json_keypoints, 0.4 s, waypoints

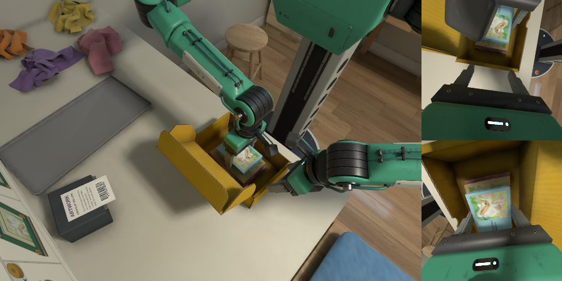R 485 89 61, -1 0 -100, 100 -2 -1, 82. L 478 225 98, 1 -42 -91, -100 1 -2, 80. Base. Camera 842 288 710, -42 -37 -83, -71 70 5
{"right": {"points": [485.7, 89.5, 181.0, 434.0, 90.3, 61.4, 535.6, 88.6, 60.6]}, "left": {"points": [476.8, 275.8, 206.9, 428.4, 226.0, 97.1, 528.0, 224.7, 99.0]}, "base": [0.0, 0.0, 0.000]}

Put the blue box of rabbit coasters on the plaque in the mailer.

{"right": {"points": [485.3, 88.6, 163.5, 438.5, 88.8, 43.8, 530.9, 88.4, 43.3]}, "left": {"points": [476.5, 275.1, 207.1, 428.7, 225.3, 97.3, 527.6, 224.3, 99.2]}, "base": [0.1, 0.0, 0.001]}
